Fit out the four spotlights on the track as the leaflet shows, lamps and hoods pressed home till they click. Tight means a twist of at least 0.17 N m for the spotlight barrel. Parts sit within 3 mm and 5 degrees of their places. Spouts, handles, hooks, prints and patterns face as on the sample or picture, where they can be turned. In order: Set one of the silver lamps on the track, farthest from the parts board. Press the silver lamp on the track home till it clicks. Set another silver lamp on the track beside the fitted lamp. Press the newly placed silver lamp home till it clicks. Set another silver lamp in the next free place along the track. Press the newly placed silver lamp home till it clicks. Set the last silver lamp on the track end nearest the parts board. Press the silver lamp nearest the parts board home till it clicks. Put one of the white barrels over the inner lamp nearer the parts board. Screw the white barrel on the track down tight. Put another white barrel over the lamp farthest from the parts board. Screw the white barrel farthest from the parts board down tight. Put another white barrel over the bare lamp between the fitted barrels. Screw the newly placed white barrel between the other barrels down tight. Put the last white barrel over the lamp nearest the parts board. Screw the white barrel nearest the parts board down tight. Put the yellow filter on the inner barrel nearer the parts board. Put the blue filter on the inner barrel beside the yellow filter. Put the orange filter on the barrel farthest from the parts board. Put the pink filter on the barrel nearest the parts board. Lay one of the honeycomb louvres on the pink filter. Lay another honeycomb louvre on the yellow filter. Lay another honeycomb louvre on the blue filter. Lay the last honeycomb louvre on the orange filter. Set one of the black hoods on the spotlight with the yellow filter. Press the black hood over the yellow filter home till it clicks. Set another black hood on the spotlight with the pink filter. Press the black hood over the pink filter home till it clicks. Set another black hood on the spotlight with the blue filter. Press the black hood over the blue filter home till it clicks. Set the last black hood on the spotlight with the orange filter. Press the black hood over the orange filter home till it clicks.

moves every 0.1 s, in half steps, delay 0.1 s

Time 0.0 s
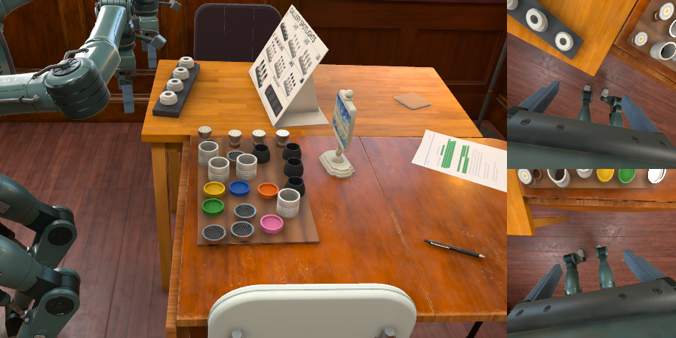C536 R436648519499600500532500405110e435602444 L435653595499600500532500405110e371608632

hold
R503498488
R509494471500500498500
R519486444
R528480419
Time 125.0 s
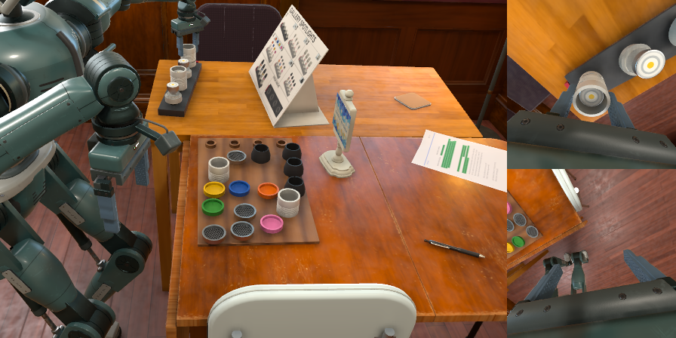C536 R461635408500600500480500402110e399608375 L451692698500600499413500450054e407622639

L502498500502618500500e496508500
L500498498500616500500
L500498498500608500500
L500496498500570500500
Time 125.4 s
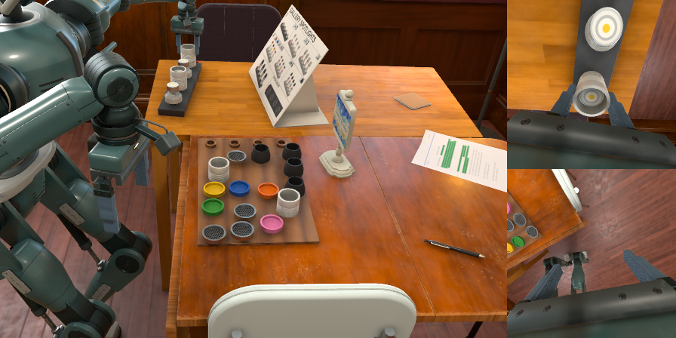C536 R461635408500600500480500402110e399608375 L451693698501600500405501530054e406623639

L500496498500528500500
hold
hold
L500496500500452500507
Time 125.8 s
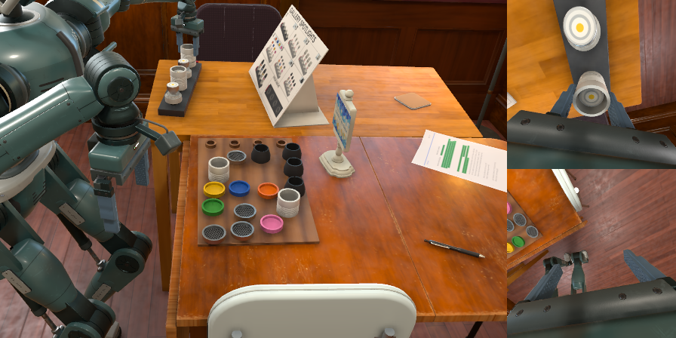C536 R461635408500600500480500402110e399608375 L451693698501600500409501542054e405623639

L500496500500406500500
L500498500500384500500
L500502500500384498500
L500502500500384498500
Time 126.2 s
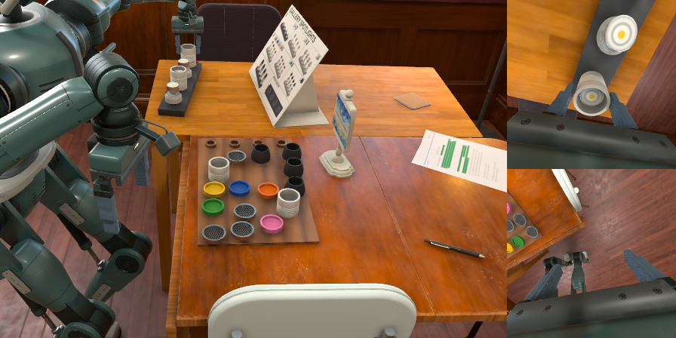C536 R461635407500600500481500402110e399608375 L451692698500600500405501470061e406622639

L498500500500384498500
L500500500500384498500
L500500500500384498500
L500500498498384498500e502504500
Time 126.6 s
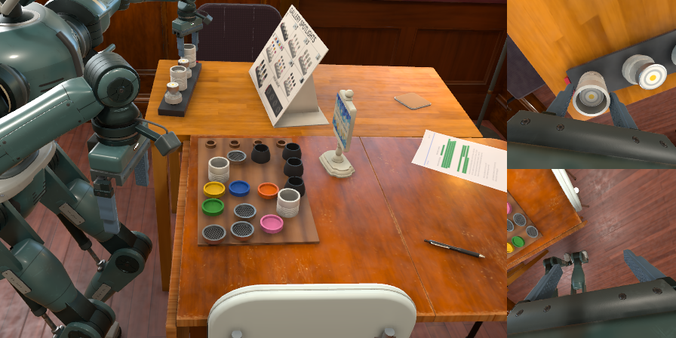C536 R461635407500600500481500402110e399608375 L451692698501600500459501409061e406622639

L500500498498384498500
L500500500500384500500
L498500500500384500500
L500500500500384498500
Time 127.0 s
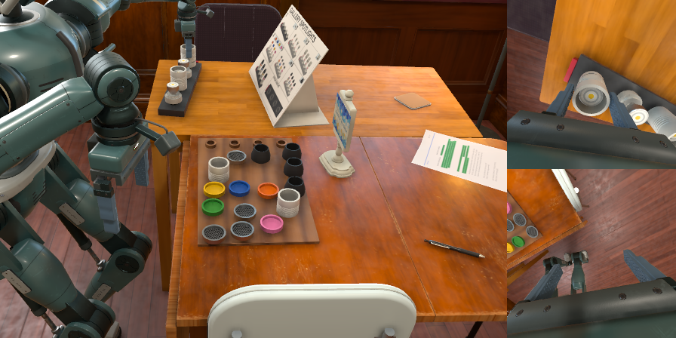C536 R461635407500600500481500402110e399608375 L451692698500600500539500408061e406622639

L500500500500384498500
L500500500500384498500
L500500500500384498500
L500500500500386498500e500504500
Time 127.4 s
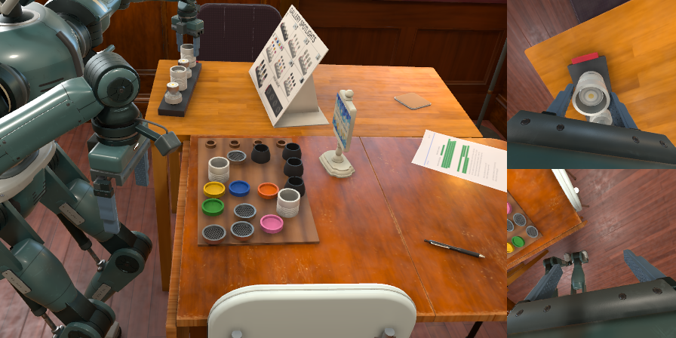C536 R461635407500600500481500402110e399608375 L451692698501600500595500467061e406621639

L500500500500386498500
L500500500500384498500
L500500500500384500500
L502500500500382498500
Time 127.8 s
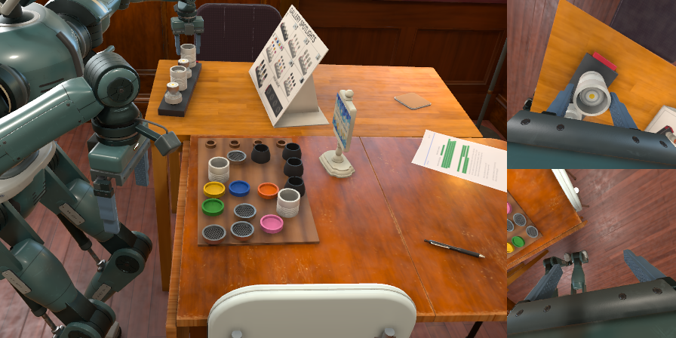C536 R461635407500600500480500402110e399608375 L451692698500600500588500548061e406621639

L500500500500384498500
L498500500500386498500
L500500500500384498500
L502500500500384498500
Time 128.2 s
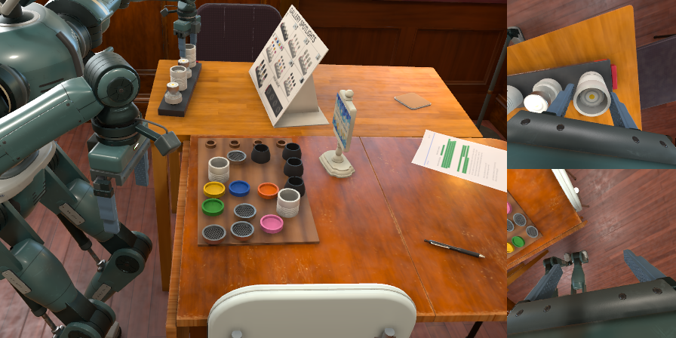C536 R461635407500600500481500402110e399608375 L451692698501600500524500597061e406620639

L500500500500384498497
L500500500500386498496e500502502
L500500500500400500500
L500500500500476500497
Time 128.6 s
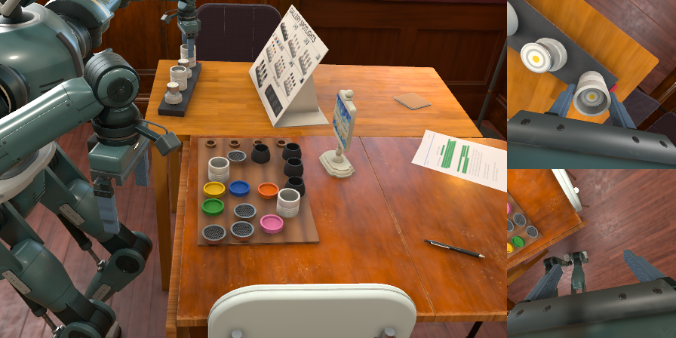C536 R461635407500600500481500402110e399608375 L451692698500600500447500585057e407620639

L500500500500560500500
L502500498500606500497
L500500498500616502500
L500500498500616502500
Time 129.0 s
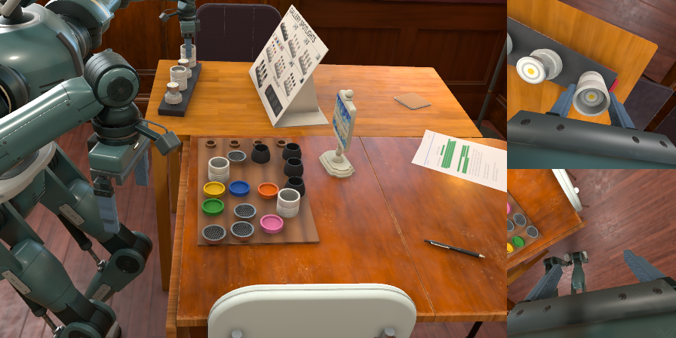C536 R461635408500600500481500402110e399608375 L451692698501600500503500600055e407620639

L500500498500616502500
Re502500500 L502500498500618502500e498508500
L502498498500616502500
L502498498500616502500
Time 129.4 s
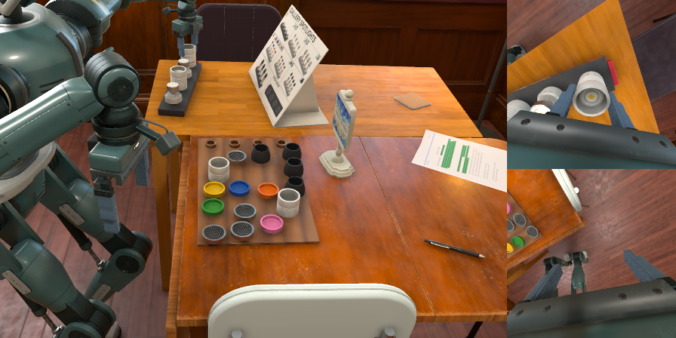C536 R461635408500600500481500402110e399608375 L451692698500600500576500565055e407621639

L500498498500616502500
L500498498500616500500
L500498498500616500500
L502498498500616502500
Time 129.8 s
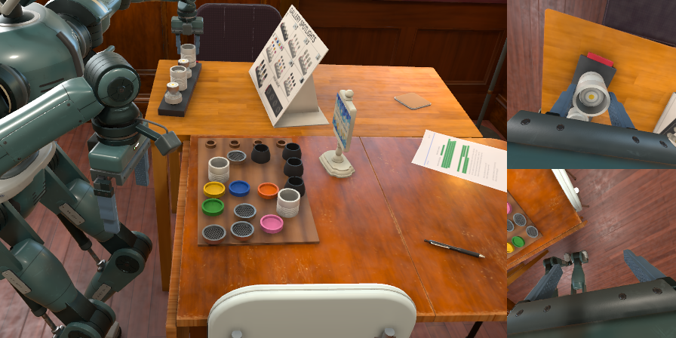C536 R461635408500600500480500402110e399609375 L451692698501600500599499487055e406621639

L500498498500616502500
L500498498500616502500
L500498498500616502500
L500498498500616502500
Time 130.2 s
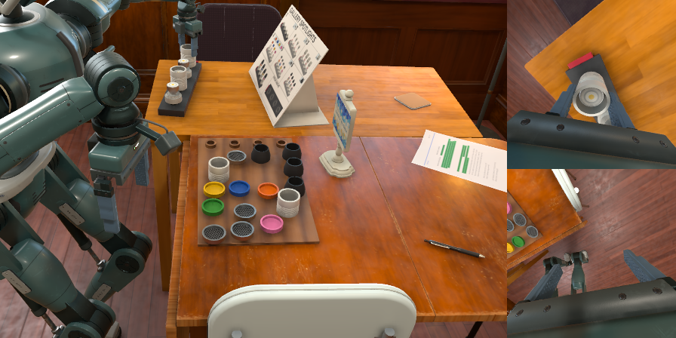C536 R461635408500600500480500402110e399608375 L451692698501600500557499418055e406622639

L500498498500616502500e500506498
L500498498500616502500
L500498498502616502500
L500498498502616502500
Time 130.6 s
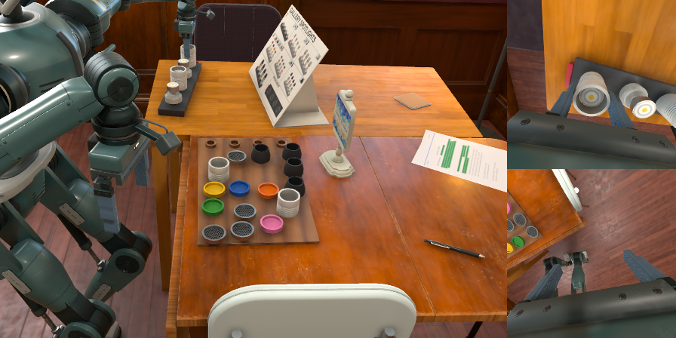C536 R461635408500600500480500402110e399609375 L451692698501600499478500403055e406622639

L500496500502616502500
L500496500502616502500
L500496500502616502500
L500496500502616502500
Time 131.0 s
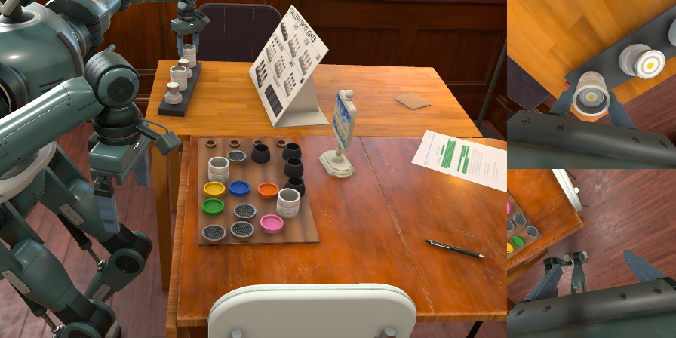C536 R461635408500600500480500402110e399609375 L451692698500600500413500451055e406622639

L500496500500616502500e498508498
Re498494500 L500496500500616500500
L500496500500608500500
L500496500500570500500
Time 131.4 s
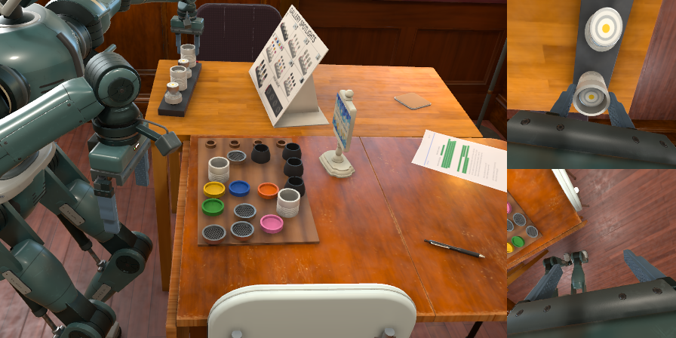C536 R461635408500600500481500402110e399608375 L451693698501600500405501530055e406622639

L500496500500526500500
hold
L500496500502500500500
hold
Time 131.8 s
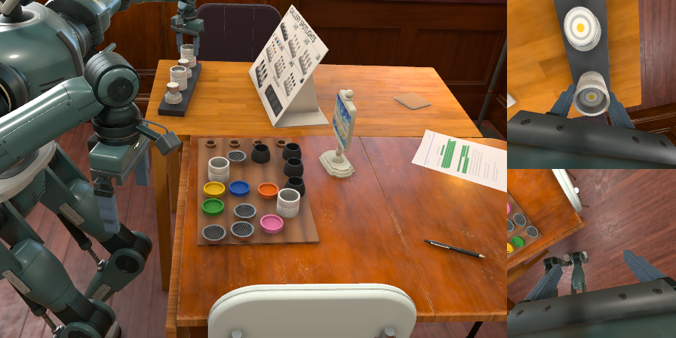C536 R461635408500600500481500402110e399608375 L451692698501600500409501541055e406622639

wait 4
L502494498
hold
hold
hold
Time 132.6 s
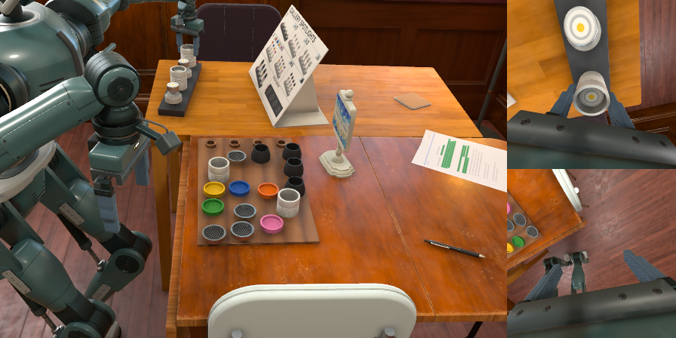C536 R461635408500600500481500402110e399608375 L451692698501600500409501541055e405622639

L500494500500456500506e502506500
L500494500500410500500
L500496498500390500500
L500500500500390498500
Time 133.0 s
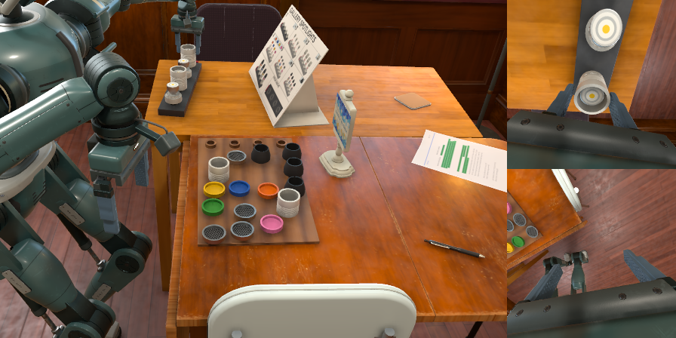C536 R461635407500600500480500402110e399608375 L451692697500600500400500492061e406623639

L500500500500388498500
L498500500500386498500
L500500500500388498500
L500500500500388498500
